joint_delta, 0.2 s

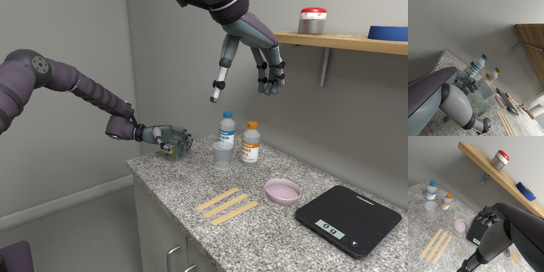R joints -51 21 -15 86 -37 58 47, 599 -7 321, 0 0 -100, 100 0 0, 114, tips 15 -24 137, 21 109 141, 4 109 141, -13 110 136, -28 111 118. L joints 37 43 3 77 75 69 -45, 643 312 64, 10 -99 -14, -99 -10 0, 70, tips 15 0 140, 21 -85 141, 4 -85 140, -12 -86 136, -28 -89 121. Torso joints 494. Camera 233 -373 456, 55 73 -41, 80 -60 2

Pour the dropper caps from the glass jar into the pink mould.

L500500500500500500500493t500497500i500505500m500505500r500505500l500498500
